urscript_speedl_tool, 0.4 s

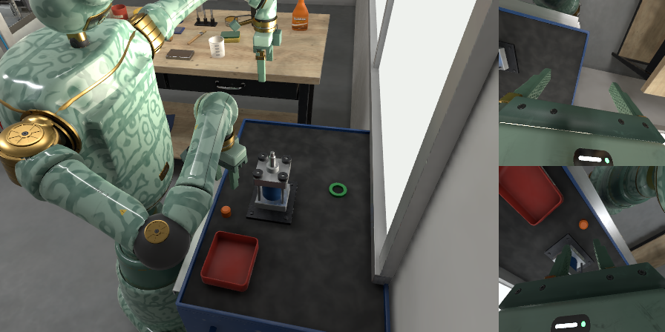R -91 659 611, 0 100 0, -80 0 61, 42. L 20 573 989, 0 100 0, 22 0 98, 110. Base. Camera 795, -4 71 70, 100 5 0

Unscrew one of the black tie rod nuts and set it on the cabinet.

speedl(in_tool([-0.066, -0.031, -0.125, 0.01, 0.01, 2.17]), a=5) # right
rq_move(177) # right
speedl(in_tool([0.000, 0.000, 0.000, 0.00, 0.00, 0.00]), a=5) # left
rq_move(0) # left
set_base([0.000, 0.000, 0.000])
